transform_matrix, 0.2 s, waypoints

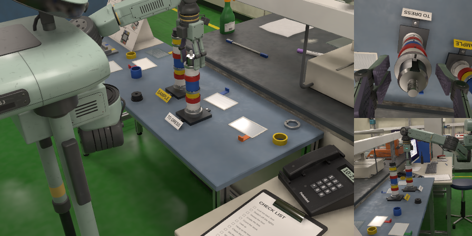R 668 207 229, 0 0 -100, -14 99 0, 69. Base. Camera -77 -907 843, 44 72 -53, 84 -55 -6
matrix: -0.990 -0.143 0.002 0.668 -0.143 0.990 0.004 0.207 -0.002 0.004 -1.000 0.229; gripper: 0.069
base: 0.000 0.000 0.000

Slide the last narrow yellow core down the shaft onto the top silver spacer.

matrix: -0.990 -0.142 0.002 0.668 -0.142 0.990 0.002 0.207 -0.002 0.002 -1.000 0.228; gripper: 0.072
